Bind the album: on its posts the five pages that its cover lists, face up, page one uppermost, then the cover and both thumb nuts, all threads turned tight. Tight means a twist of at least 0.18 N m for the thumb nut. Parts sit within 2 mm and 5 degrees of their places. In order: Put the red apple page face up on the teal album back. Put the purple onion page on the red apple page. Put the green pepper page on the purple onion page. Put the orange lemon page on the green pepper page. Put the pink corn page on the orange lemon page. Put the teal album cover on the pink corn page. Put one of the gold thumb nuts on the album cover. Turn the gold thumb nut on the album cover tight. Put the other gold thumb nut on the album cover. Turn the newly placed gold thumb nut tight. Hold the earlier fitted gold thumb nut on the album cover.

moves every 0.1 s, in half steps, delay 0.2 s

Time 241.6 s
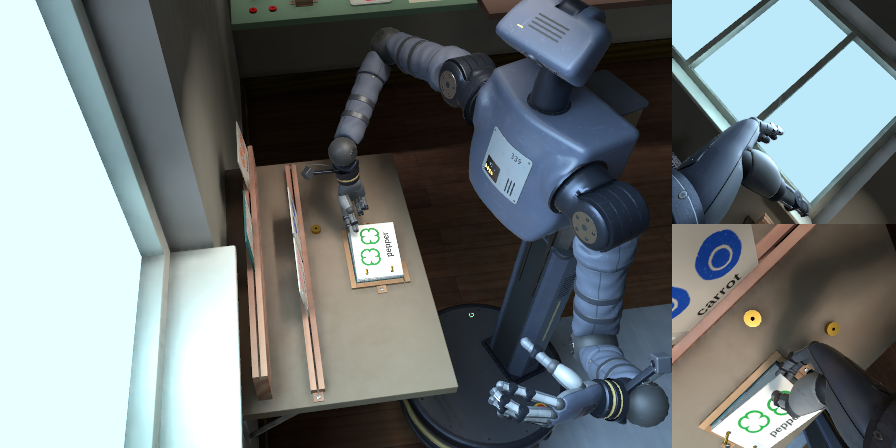C549 R507816523528564428491576564018t515531625i524564626m507564625r490540566l479539560e535729605 L565717365420487558554526580096t515512623i521394624m504394625r487393622l472396602e632786415

R494458531500498504500
R488430529499492510500
R477412529494486519500
R466406530493480524500
R464406531492476527500
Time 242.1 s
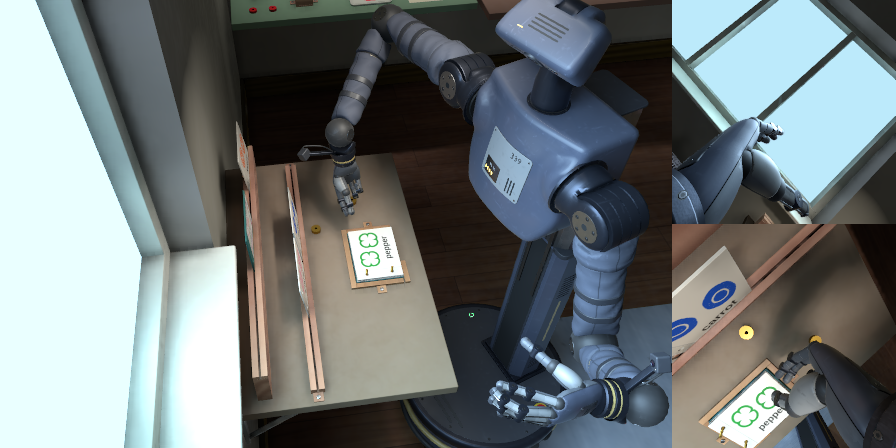C549 R503805531527565429484576563017t515531625i524563626m507563625r490540566l479539560e535714608 L565717365420487558554526580096t515512623i521394624m504394625r487393622l472396602e632786415

R463412532493476529500e522436504
R458418532493476529500e524456503
R453426535492476527500e519472501
R449436541492476527500e516490505
R444446544491474530500
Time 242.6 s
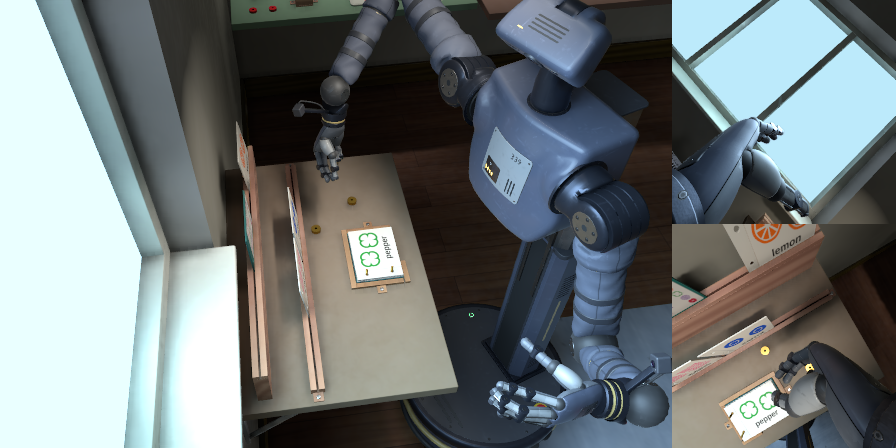C549 R491780539525567430452571551017t515531625i524563626m507563625r490540566l479539560e542685609 L566717365420487558554526580096t515512623i521394624m504394625r487393622l472396602e632786414

R438456545491474530500
R435466549492476527500
R430474552493476529500
R425484554493474529500
R422492558493474529500
